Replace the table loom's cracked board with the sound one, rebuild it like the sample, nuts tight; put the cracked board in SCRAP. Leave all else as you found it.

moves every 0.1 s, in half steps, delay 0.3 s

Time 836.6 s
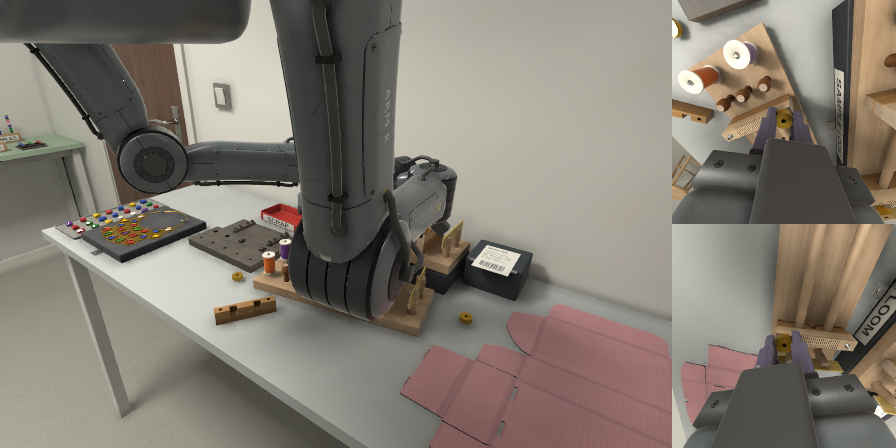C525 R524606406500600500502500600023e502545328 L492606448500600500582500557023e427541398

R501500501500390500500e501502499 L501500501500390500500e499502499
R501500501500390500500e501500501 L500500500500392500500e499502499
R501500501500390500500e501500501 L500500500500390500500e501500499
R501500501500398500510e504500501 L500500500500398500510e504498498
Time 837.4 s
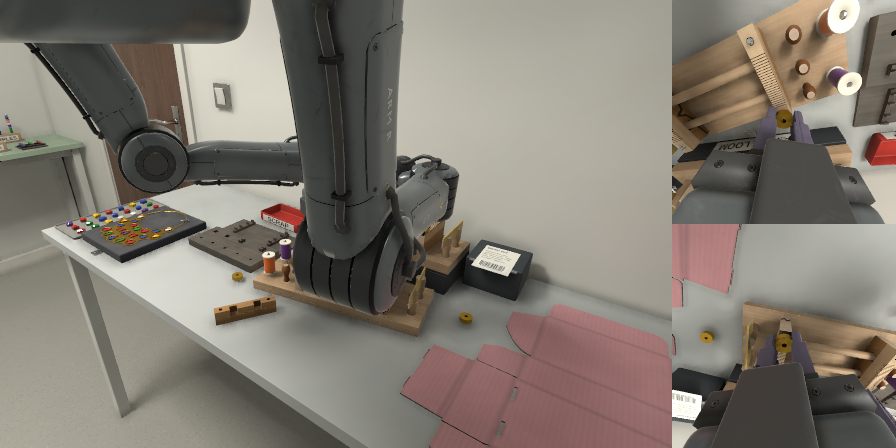C525 R524606406500600500400500500023e503545329 L492606448500600500441500581023e428540398

hold
R500500500500508500500 L501500501500508500500
R500500500500546500500 L501500501500546500500
R499500499500588500500 L500500500500588500500
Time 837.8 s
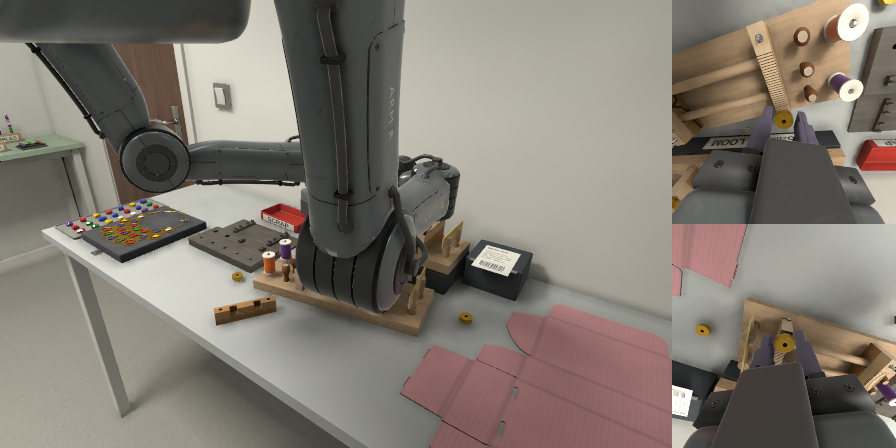C525 R524606406500600500400500496033e504544330 L492606448500600500438500579033e428540398

R499500499500606500500 L499500499500606500500
R499500499501610499500 L499500499501608499500
R501500501501610499500 L500500500501610499500
R500500500500608500500 L500500500500610500500
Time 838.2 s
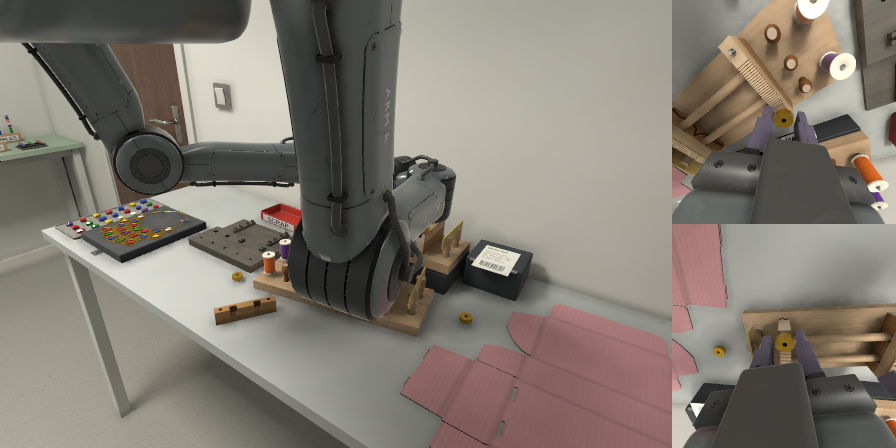C525 R524606406500600500408500540033e502545328 L492606448500600500479500598033e425541399

R500500500500608500500 L500500500500608500500
R500500500500608500500 L500500500499608499500
R501500499500608500500 L499500499500608500500
R500500500501608499500 L500500500500608500500
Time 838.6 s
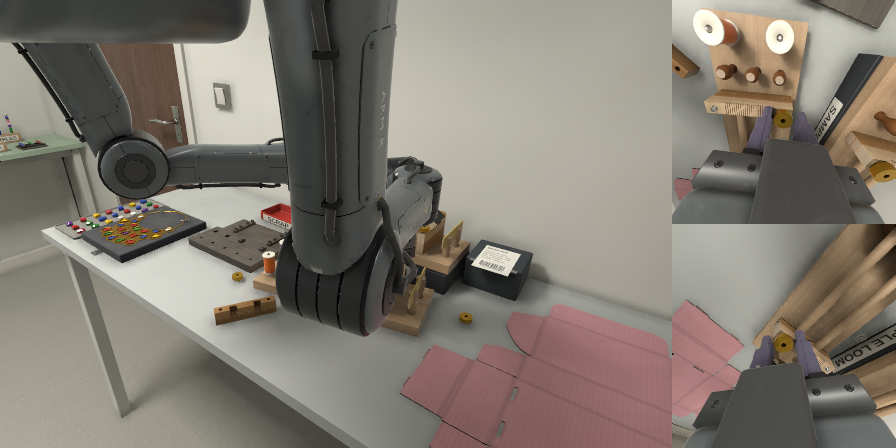C525 R524606406500600500469500595033e500545323 L492606448500600501559500581033e419543399

R500500500500608497500 L501500501500608500500
R500500500500610500500 L500500500500608500500
R501500501500610500500 L500500500500610500500
R500500500500610500500 L500500500500610500500
